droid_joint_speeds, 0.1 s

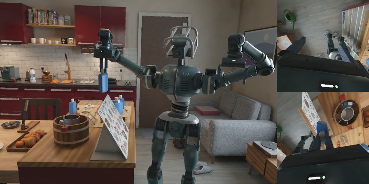R joints 136 47 -111 72 -67 106 12, 492 -342 446, 12 2 -99, 21 -98 0, 15. L joints 155 67 -117 108 -56 115 -137, 323 339 424, 0 0 -100, 0 -100 0, 110. Torso joints 479. Base. Camera 1484 324 564, -90 -40 -20, -41 91 3

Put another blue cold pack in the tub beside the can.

[-0.28, -0.13, -0.18, -0.65, -0.25, -0.18, 0.29, 1.00, -0.01, 0.00, 0.00, -0.01, 0.00, 0.00, -0.01, 0.00, 0.000, 0.000, 0.000, 0.00]
